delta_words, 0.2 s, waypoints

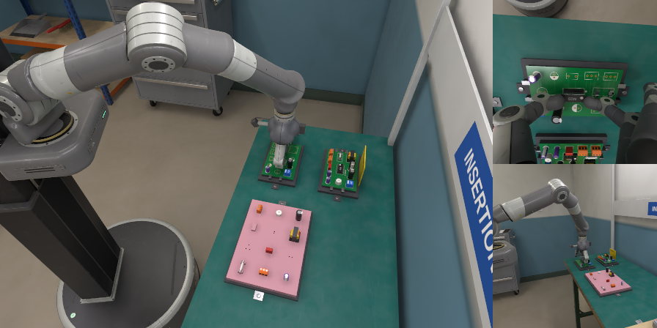R 90 775 762, 1 100 3, 28 -3 96, 30, tips 0 -29 157, 30 120 161, 0 25 160, -30 120 161. Camera 811, -3 73 69, 100 4 0

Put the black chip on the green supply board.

R down 1 tipaway 0 close 14t500502500i500500500m500496498r500500500
